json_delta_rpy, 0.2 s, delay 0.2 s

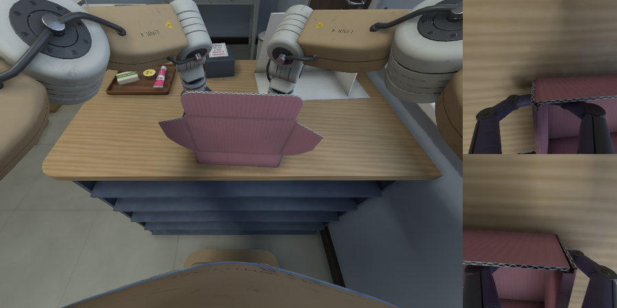R 493 -117 861, 0 4 -100, -5 -100 -4, 45, tips 0 -31 131, 0 31 131. L 508 81 879, 0 -7 -100, -6 -100 7, 16, tips 0 17 130, 0 -16 129. Base. Head 0 54. Camera 99 0 1311, 58 0 -82, 0 -100 0

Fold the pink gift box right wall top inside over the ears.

{"right": {"position": {"x": -0.4, "y": 0.9, "z": -4.9}, "rotation": {"roll": -1.1, "pitch": 0.0, "yaw": 0.0}, "grip": 0.24, "index": {"index_x": 0.0, "index_y": 1.1, "index_z": 0.0}}, "left": {"position": {"x": -2.4, "y": 2.4, "z": -1.0}, "grip": 0.00, "thumb": {"thumb_x": 0.0, "thumb_y": -1.3, "thumb_z": -0.9}, "index": {"index_x": 0.0, "index_y": 1.2, "index_z": -1.1}}}
